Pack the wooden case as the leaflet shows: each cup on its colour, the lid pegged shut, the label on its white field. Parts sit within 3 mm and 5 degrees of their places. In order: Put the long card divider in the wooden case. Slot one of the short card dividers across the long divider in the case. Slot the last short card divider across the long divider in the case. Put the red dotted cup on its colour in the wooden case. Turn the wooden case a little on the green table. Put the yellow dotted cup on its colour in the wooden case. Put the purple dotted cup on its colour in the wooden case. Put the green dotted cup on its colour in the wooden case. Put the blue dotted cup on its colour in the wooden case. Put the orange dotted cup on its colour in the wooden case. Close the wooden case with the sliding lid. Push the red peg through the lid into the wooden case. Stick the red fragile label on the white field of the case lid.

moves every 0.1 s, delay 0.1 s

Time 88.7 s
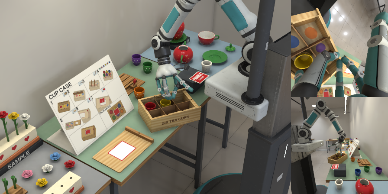C536 R531820688518579441417480448010t500487647i611464630m508511647r492511647l387463629e571685705

hold
R502499500
hold
hold
hold
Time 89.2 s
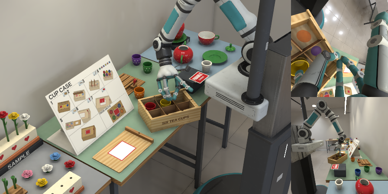C536 R532820687517575436414479454010t500487647i611464630m508511647r492511647l387463629e570686707

R502509500499500500500
R502518500
R500523499
R499522499500501500500
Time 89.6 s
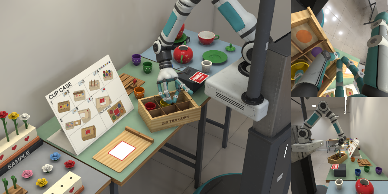C536 R532826687517574435414479454010t500487647i611464630m508511647r492511647l387463629e567689708

R498518498
R497514498
R496507498
R496502498
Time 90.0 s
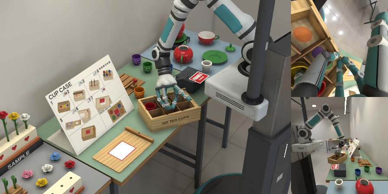C536 R531833686517574435414479454010t500487647i611464630m508511647r492511647l387463629e562695710

R497499498
R497499498
hold
R501499500
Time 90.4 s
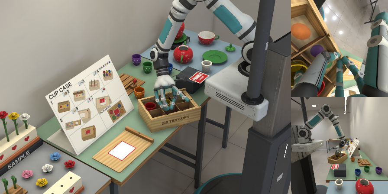C536 R529833685516574435413479454010t500487647i611464630m508511647r492511647l387463629e561696709

R505499501
R507497502
R507489502
R506480502
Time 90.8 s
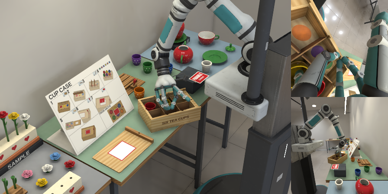C536 R530833686516574435414479454010t500487647i611464630m508511647r492511647l387463629e561695709

R505470502
R505465501
R503475501
hold
